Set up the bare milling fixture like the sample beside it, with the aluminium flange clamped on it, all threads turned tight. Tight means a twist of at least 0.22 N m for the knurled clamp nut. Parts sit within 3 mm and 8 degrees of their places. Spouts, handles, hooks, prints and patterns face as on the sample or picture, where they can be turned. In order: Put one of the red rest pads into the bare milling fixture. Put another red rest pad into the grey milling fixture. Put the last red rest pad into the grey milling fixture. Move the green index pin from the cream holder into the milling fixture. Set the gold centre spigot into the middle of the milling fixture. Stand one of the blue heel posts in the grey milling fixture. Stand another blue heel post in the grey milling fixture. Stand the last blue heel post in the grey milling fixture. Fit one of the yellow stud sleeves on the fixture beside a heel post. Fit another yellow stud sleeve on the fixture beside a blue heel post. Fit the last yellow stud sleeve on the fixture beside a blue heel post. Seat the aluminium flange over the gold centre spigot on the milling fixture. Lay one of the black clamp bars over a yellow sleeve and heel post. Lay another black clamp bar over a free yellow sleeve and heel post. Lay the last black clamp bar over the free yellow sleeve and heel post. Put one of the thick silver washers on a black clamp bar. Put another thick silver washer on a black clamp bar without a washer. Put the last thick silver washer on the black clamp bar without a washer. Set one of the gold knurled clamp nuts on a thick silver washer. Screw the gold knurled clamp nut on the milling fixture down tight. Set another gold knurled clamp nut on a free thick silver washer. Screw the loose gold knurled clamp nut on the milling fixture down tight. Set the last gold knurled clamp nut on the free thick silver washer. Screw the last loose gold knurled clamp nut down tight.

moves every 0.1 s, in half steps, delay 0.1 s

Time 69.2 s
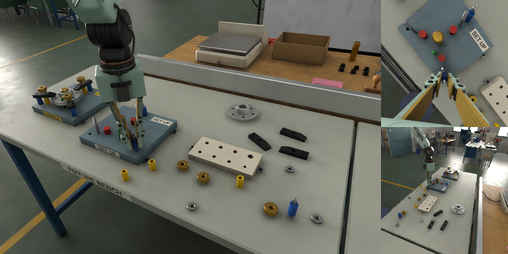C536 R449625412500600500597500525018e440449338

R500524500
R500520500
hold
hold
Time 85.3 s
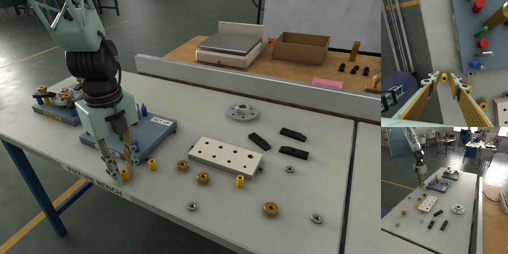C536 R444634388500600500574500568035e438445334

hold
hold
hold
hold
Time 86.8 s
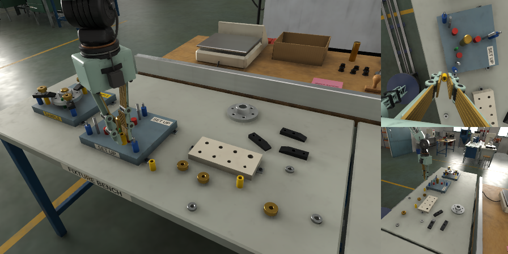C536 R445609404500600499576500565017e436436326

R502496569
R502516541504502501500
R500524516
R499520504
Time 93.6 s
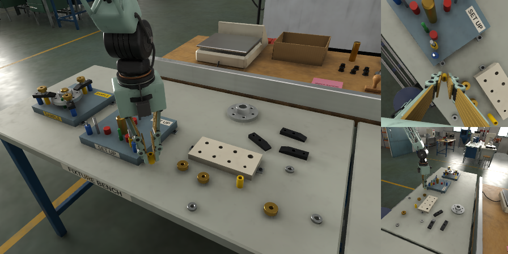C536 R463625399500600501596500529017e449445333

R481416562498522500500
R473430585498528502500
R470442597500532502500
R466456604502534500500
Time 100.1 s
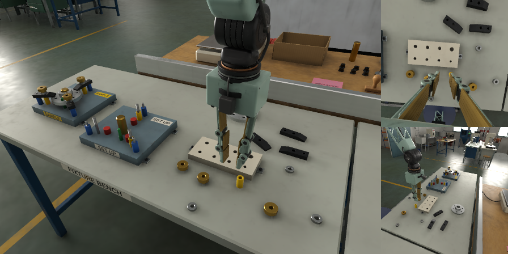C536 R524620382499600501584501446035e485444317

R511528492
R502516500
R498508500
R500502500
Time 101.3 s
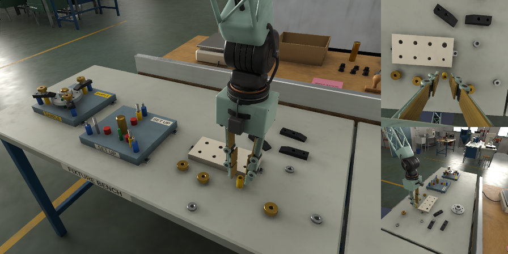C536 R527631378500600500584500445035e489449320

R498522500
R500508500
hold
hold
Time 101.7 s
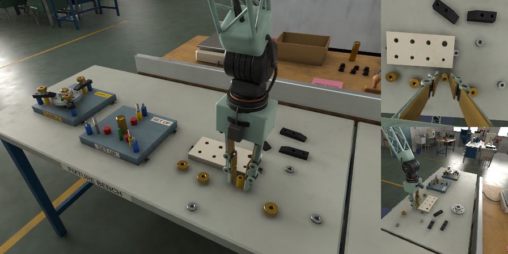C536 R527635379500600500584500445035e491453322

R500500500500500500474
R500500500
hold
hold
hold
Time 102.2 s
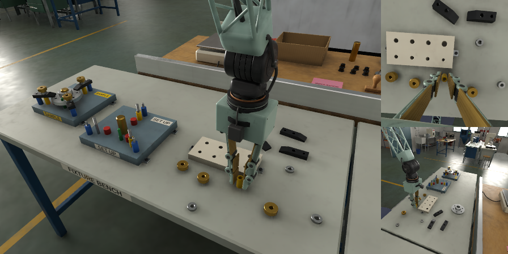C536 R528634378500600500584500445018e491452322

hold
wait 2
R498486500
R492470503500502500500
R472452514500508500500
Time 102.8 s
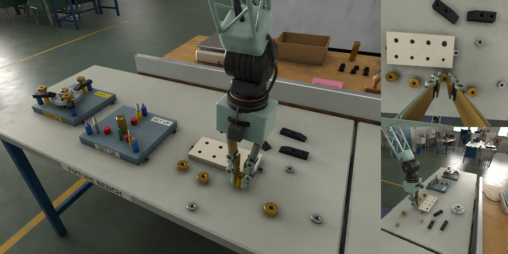C536 R527634378500600500584500445017e491452322

R448446527498512500500
R426448538498516500500
R411452543498518502500
R404460549500518502500
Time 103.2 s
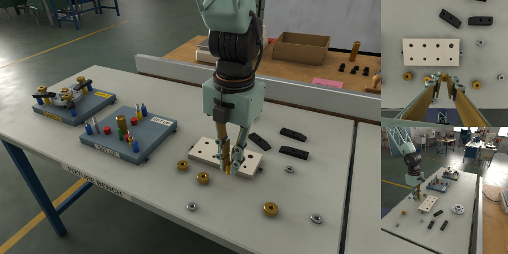C536 R518623383501600500579499439017e482445320

R402464550500520502500
R400468550500520502500
R400472550499520504500
R400472550501520504500
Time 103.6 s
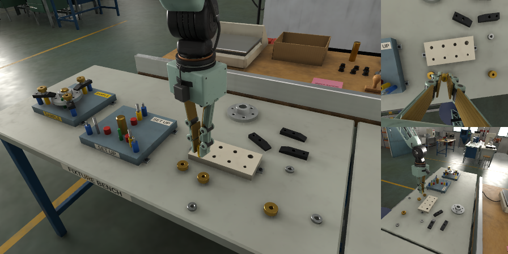C536 R498616393502600499569498428017e467441323

R400474550501520504500
R399478552502520502500
R399480552502520502500
R400482550502520502500
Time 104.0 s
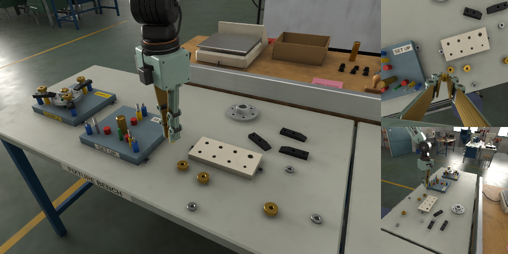C536 R478610404501600499558499419017e454440326

R400480550502520502500
R399482552502520502500
R399486552501520504500
R398488550501520504500
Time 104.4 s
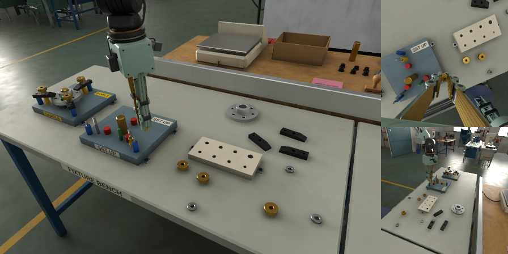C536 R457606414502600499546499411017e442441330

R397488552502520502500
R397490552502520502500
R397494552502520502500
R400496550502520502500
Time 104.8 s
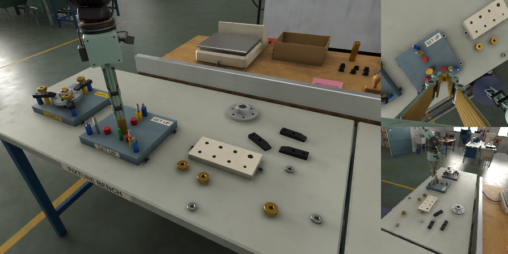C536 R436604425501600499532498405017e430444335

R402500548502520502500
R415510542502518502500
R432518534504514503500
R461522520
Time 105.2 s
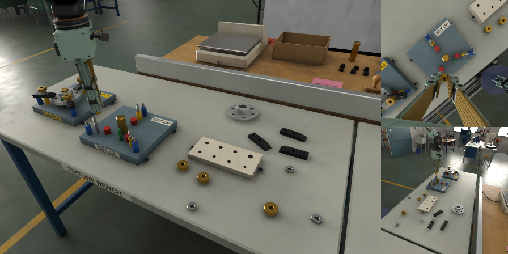C536 R416604435501600498518498402017e419450340

R485524508
R500516502
R504508501
hold
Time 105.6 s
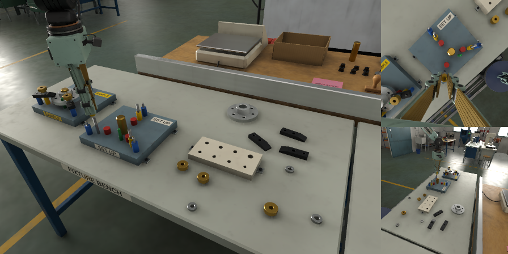C536 R411608438500600500516500401017e416453343

R500502498500502500500
hold
R500500500
hold
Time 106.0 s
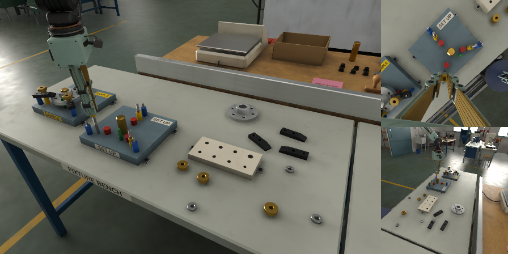C536 R411608437500600500515500401017e417453343

R502506500
R500514498
R500524498
R500532500
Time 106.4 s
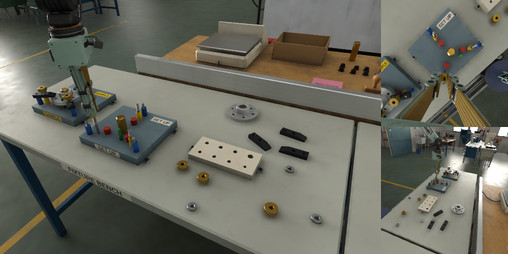C536 R411609437500600500515500401017e417454343

R500550500
R500562500
R500562500
R500552500
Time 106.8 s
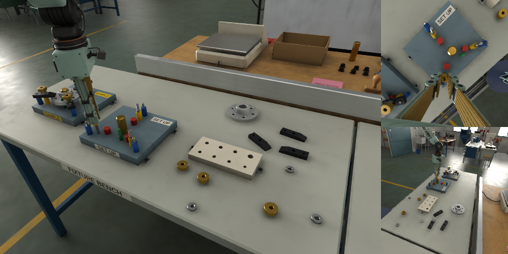C536 R411619437500600500515500401017e417458347

R500536500
R500522500
hold
R500504500
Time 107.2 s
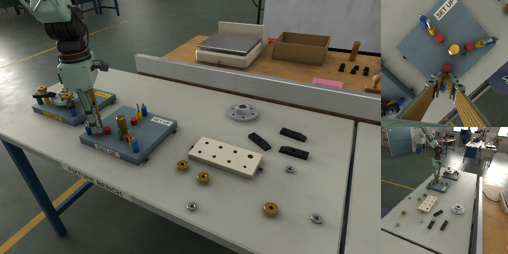C536 R411627437500600500515500401017e416463350

hold
hold
R500502500
R500500500500500500510
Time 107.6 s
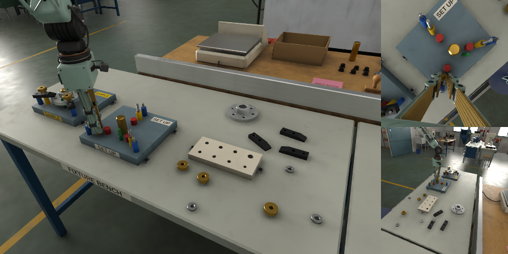C536 R411627437500600500515500401017e416463350

hold
hold
hold
R500496500
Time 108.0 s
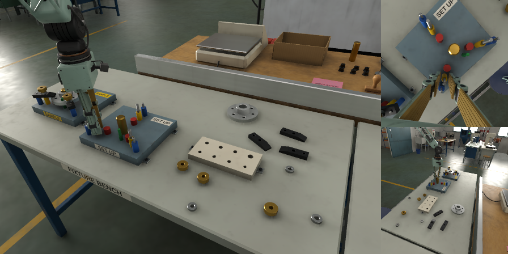C536 R411627437500600500515500401027e416463350

R500482500
R500466500
R500440500
R502424500
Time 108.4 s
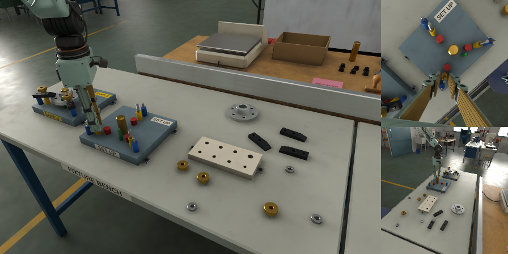C536 R411622437500600500515500401027e416461349

R512426504500498500500
R529446508500496500500
R560468517498492500500
R590478523498488500500
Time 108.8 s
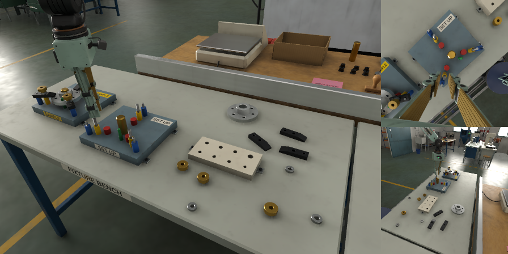C536 R415609438500600501517501401027e418454343

R607490530498486500500
R611496530500486498500
R609500530501488496500
R609500528503488494500
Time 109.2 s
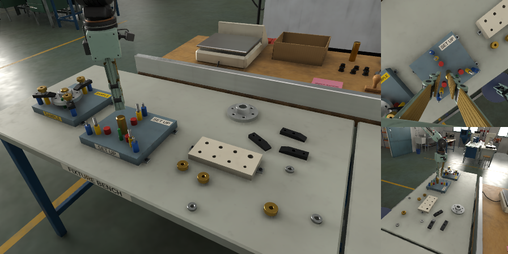C536 R437607444500600499526499404027e429457346

R609504528503486494500
R611506528503486494540
R611506530503486492540
R609506530503486492540
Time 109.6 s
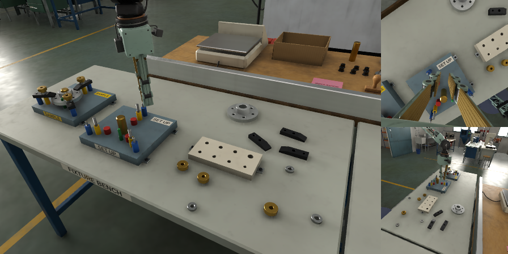C536 R459607450502600500535499406028e441462349

R609508530505486493538
R611510530505486493500
R609512528505486493500
R609512530505486495500
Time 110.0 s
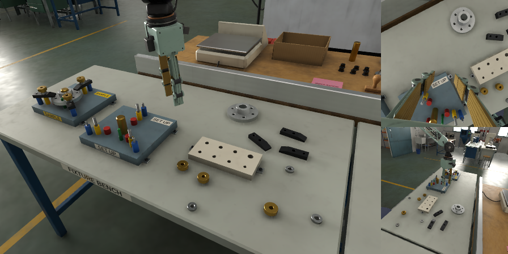C536 R482609455505600502545500411068e453468351

R611514530505488495500
R609514530505488493500
R607516528505486493500
R609518530505486493500
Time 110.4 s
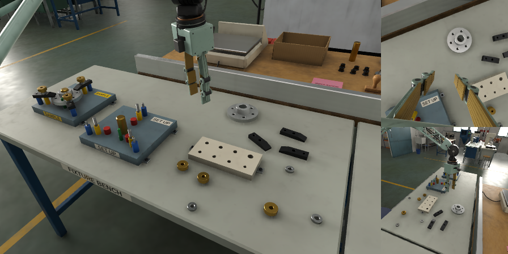C536 R504612461508600504553500415068e464478354

R609520530505486495500
R609522530503488496500
R607524530503488496500
R605530530503488496500
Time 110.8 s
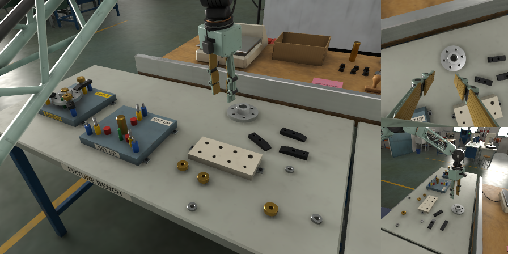C536 R527615467508599506561499421068e477491357

R587534525505488497500
R568534520504492499500
R539532512504496499500
R515528506503498496500
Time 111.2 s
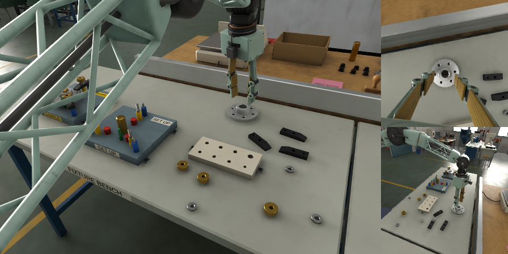C536 R543622471508599507567500425068e488509360

R500516502
R497508504
hold
hold
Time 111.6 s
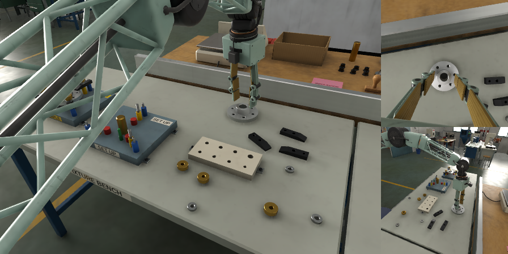C536 R544625471509599508567500426068e489511361

hold
hold
R498508500
R498518500
R498530500
